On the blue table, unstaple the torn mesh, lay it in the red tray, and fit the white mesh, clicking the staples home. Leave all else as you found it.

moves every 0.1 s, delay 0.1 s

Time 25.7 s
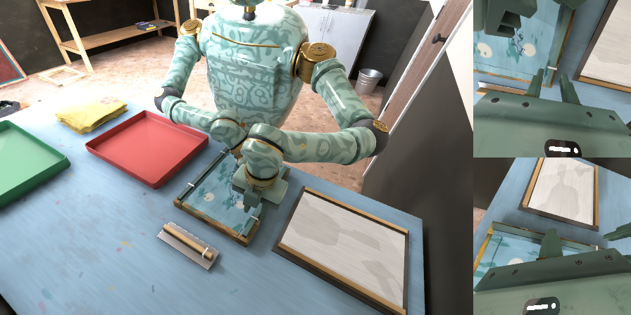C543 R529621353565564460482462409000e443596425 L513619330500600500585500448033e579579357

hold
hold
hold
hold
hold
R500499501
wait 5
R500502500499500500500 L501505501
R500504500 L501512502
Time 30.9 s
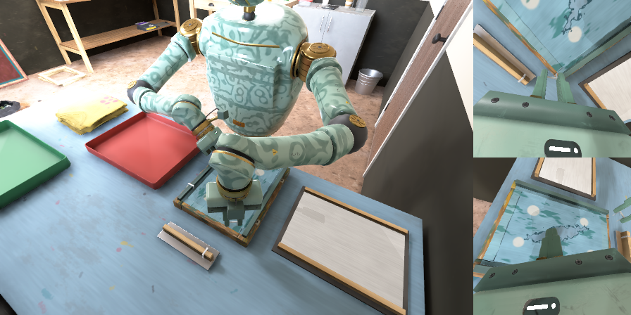C543 R496619373565564459482461410000e410598446 L496619321500600501598499522020e560574354

R465504522 L469502484499460501500
R478503514 L470503485499461500500
R489502508 L473503486499465500500
R497501503501500500500 L477504489499470500500
R500500501 L483504492499478501500
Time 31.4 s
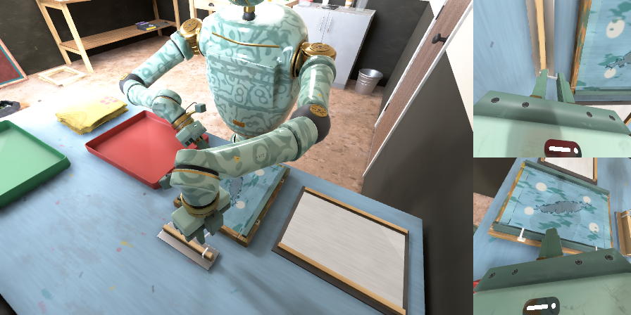C543 R485621380566564460482462409000e402598456 L481621314500600501563499578020e538570358

L489504495499485501500
L495502497
L498500499500498500500
hold
hold
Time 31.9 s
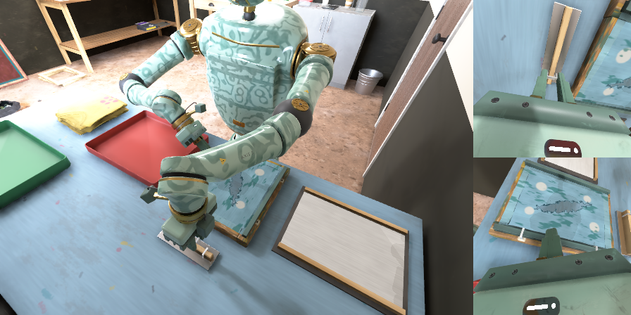C543 R485621380566564460482462409000e402597456 L478622312499600500552500586020e532569360

hold
hold
hold
L500499501
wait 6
L500503502
L500507502
L500509502500501500500
L499510502
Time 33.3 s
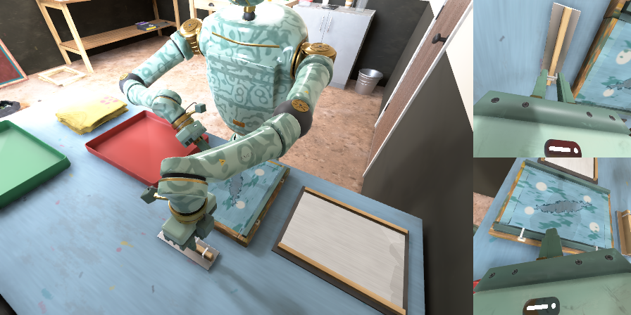C543 R485621380566564460482462409000e402598456 L478624312499600500552500585020e533570360

L499511501
L500511500
L501510500
L501508501
L500505501
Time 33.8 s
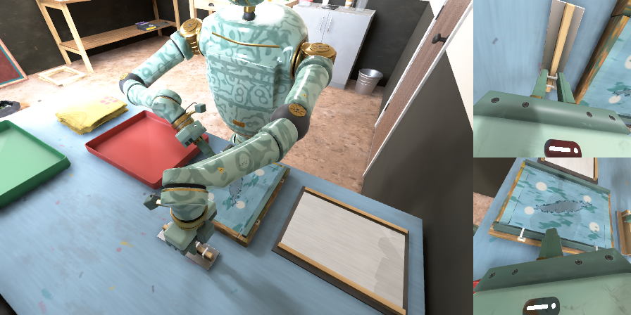C543 R485621380566564460482462409000e402598456 L478629313499600500553500585020e532573361

L500504501
L500505501
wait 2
L500502501
L500500501500500500513
hold
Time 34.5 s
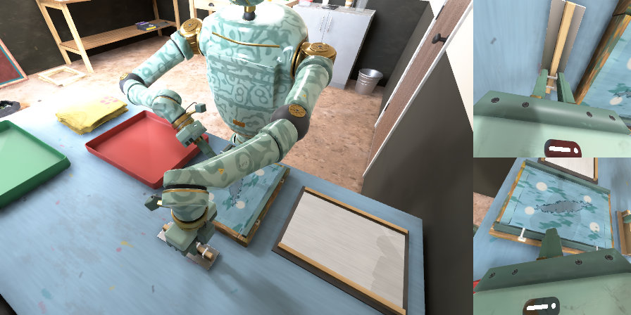C543 R485621380566564460482462409000e402598456 L478629313499600500553500585020e532573361

hold
hold
L500498500
L500494500
L500490500
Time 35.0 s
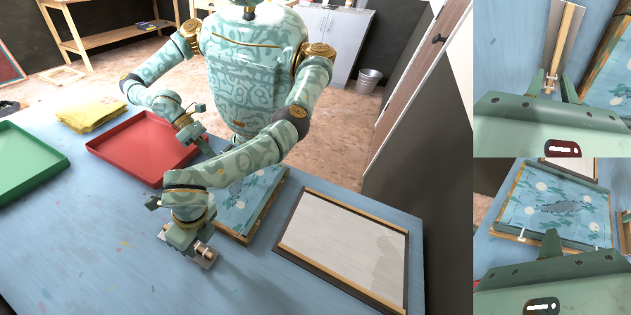C543 R485621380566564460482462409000e402597456 L477629313499600500553500585033e532573361

L501487500
L501486502500501500500
L499488508500507500500
L497491516500515500500
L495493525500524500500
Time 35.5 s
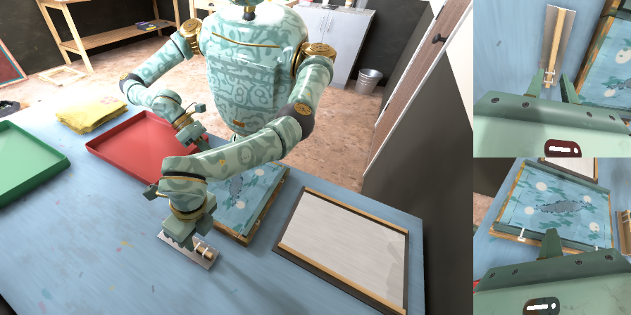C543 R485621380566564460482462409000e402597456 L477623315499600500559501581033e534571360

L494493532500532500500e515502494
L493493536501536500500
L492494539501538500500
L492495540500539499500
L492496539500539499500
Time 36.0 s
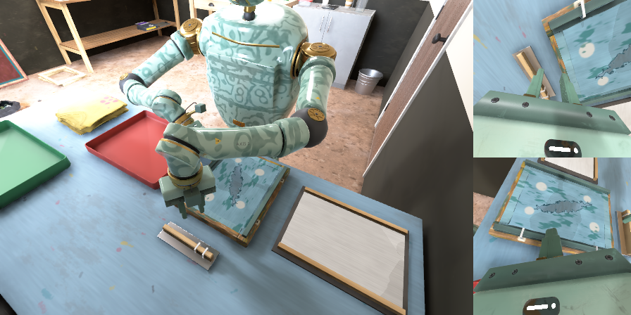C543 R485621380566564460482462409000e402597456 L474620333499600500595501532033e541573357

L492497539501539500500
L492498539501538500500
L493498535500535500500
L494499531500530499500
L496501523501522499500
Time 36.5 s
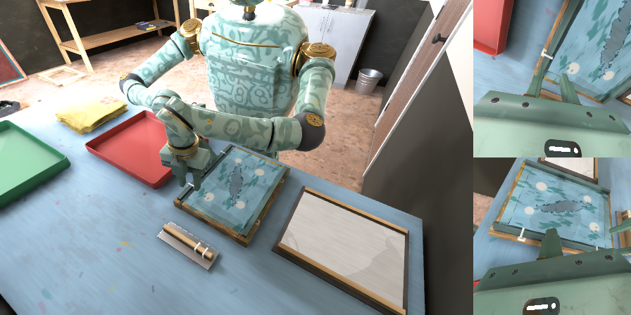C543 R485621380566564460482462409000e402597456 L469619354500600499592500460033e541577358

L497501514501514500500
L499501507500507500500
L500500503
L500499501500500500500
L500499500
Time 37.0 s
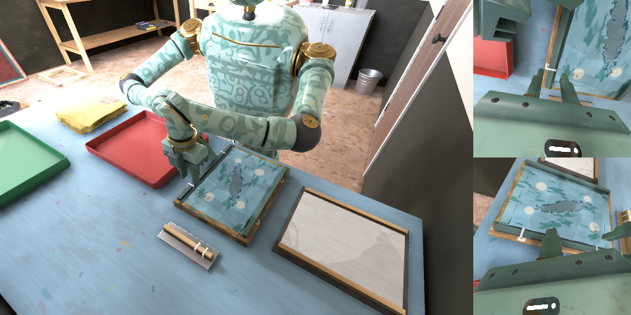C543 R485621380566564460482462409000e402597456 L468619358500600500585500448033e540578359

hold
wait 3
R500502500 L501506501
R500505499499499501500 L501513502
R500506499 L501515502
R500506500 L500513501499501501500
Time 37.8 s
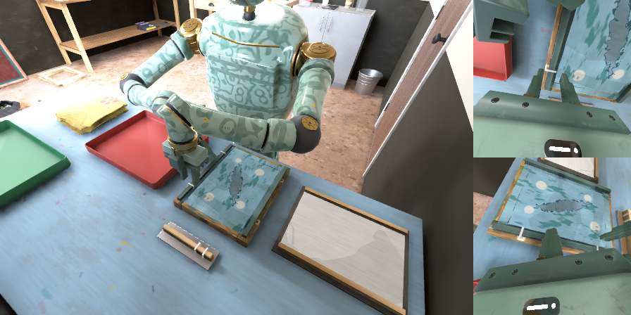C543 R485622380565564460483461409000e402598456 L469622358500600500585500448033e540580359

R500505501 L500510501
R500506501 L500507501
R500508501500500500500 L500504500
R500510501 L500503500
R500511501
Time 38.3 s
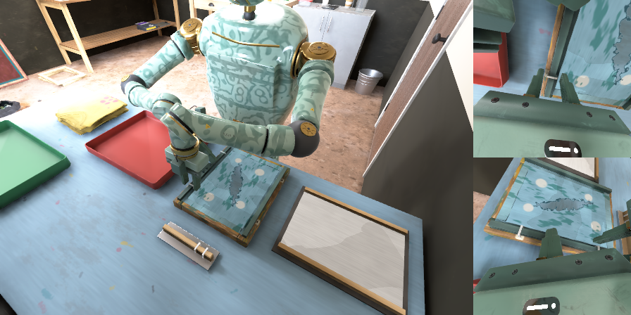C543 R485623380566563459483460410000e402600457 L469627358499600499585500447033e541584360

hold
L500500499500500500467
hold
hold
hold
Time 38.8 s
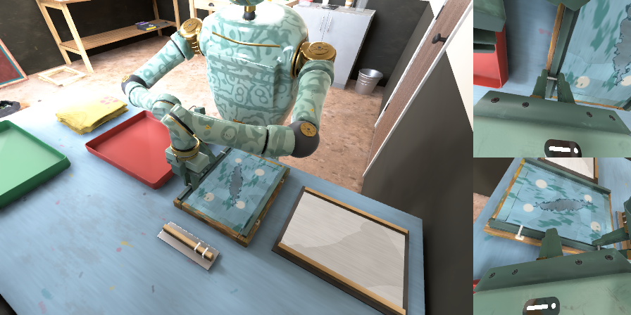C543 R485623380567562459482460410000e402600457 L469627358499600499585500447020e541584360

hold
L500498499
L500497499
L500495499
L500494499
L500495500
L500499500
hold
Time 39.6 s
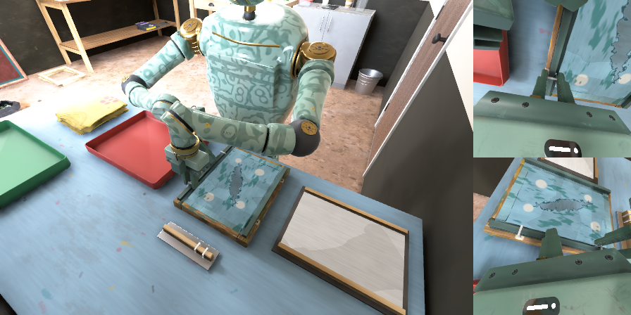C543 R485623380567562459482460410000e402600457 L469626358499600499585500447020e541583360

hold
hold
hold
L499500499
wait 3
R500506501 L500495499
R500501501 L500490499
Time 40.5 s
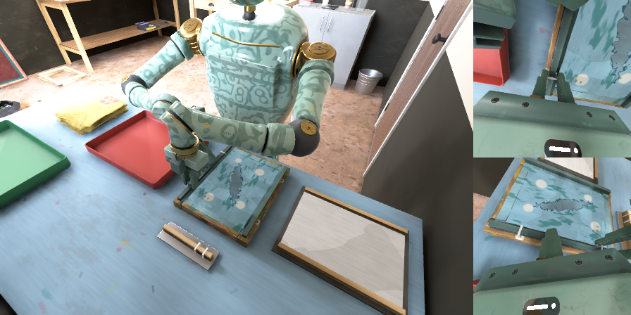C543 R485623380567562459482460410000e402600457 L468626358499600499585500447020e540583360

R500496501 L500487500
R500491500 L500487500500498500500
R499492497 L501490494500492500500
R497496494 L502494486500485500500
R493499489 L503497477501476500500
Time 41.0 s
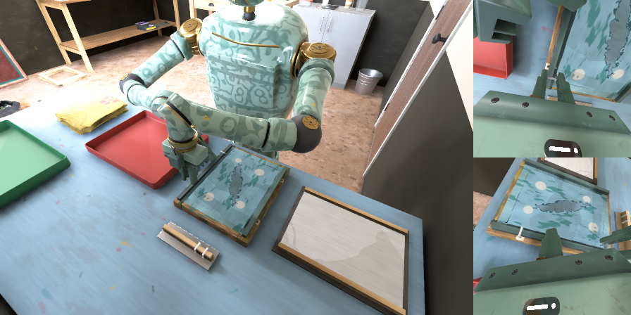C543 R484621379566564460483461410000e402597455 L469620356499600499589500454020e540577358

R490500485 L504497471501469500500
R490500484501501500500 L504498466500464500500
R491500484 L505499464499462500500
R493499488 L505500464500461501500
R495499493 L504501464500461501500
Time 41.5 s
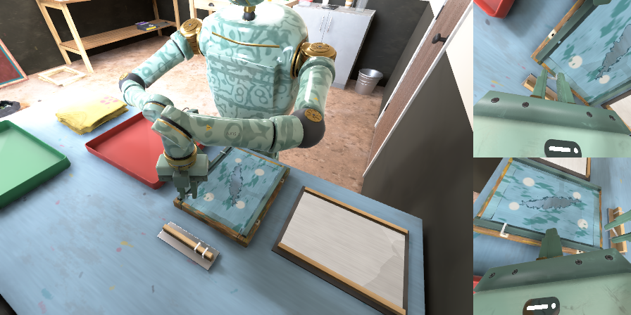C543 R479621371565564460482462409000e403596452 L471619339500600500599500515020e540572358

L504502464499462500500
L504503465499462500500
L504503468499465500500
L504503472500470500500
L503503480500478500500
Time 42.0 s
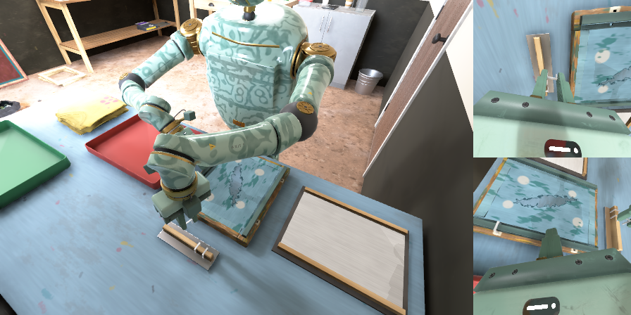C543 R478620370565564460482462409000e404596452 L473620320499600501567500574020e532569360

L501503487499486500500
L501502494499493500500
hold
hold
hold
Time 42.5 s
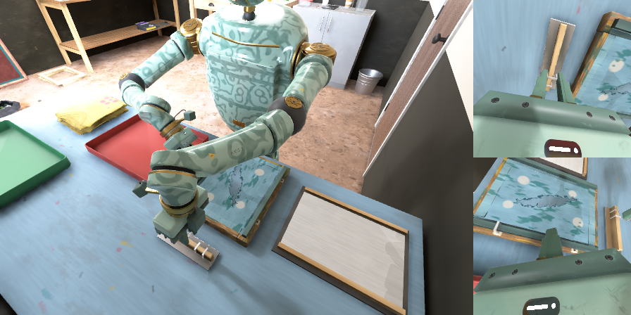C543 R478621370565564460482462409000e404596452 L473622315499600500552500585020e529569362

hold
hold
L500499501
hold
hold
L500499501
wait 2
L500503501
L500507501500500501500
L500509501
